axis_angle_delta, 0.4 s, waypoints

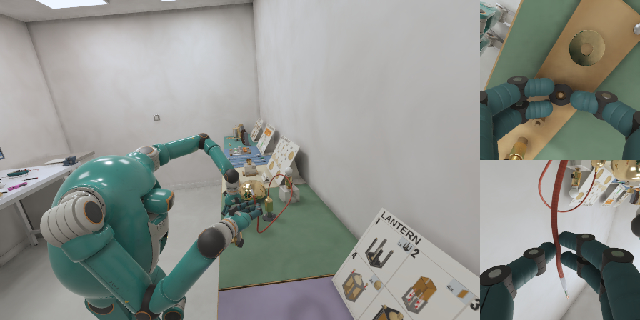R 495 -74 259, 56 83 -8, -82 54 -19, 2, tips 0 -12 146, 12 7 148, -12 7 148. L 407 238 19, -6 -3 -100, 86 51 -7, 14, tips 0 18 130, 12 -13 131, -12 -14 130. Base. Camera 453 -738 643, 1 95 -30, 99 -5 -10

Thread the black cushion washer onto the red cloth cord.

right position: -0.8 0.7 -0.6; rotation: 0.93 0.35 0.12 11.8; gripper: 0.0; thumb: 0.0 0.9 -0.4; index: 0.0 -0.6 -0.3; middle: 0.0 -0.6 -0.3
left position: 0.2 -1.0 5.2; rotation: -0.48 -0.84 -0.26 0.1; gripper: 1.1; thumb: 0.0 -0.2 -0.1; index: 0.0 0.3 -0.2; middle: 0.0 0.3 -0.1
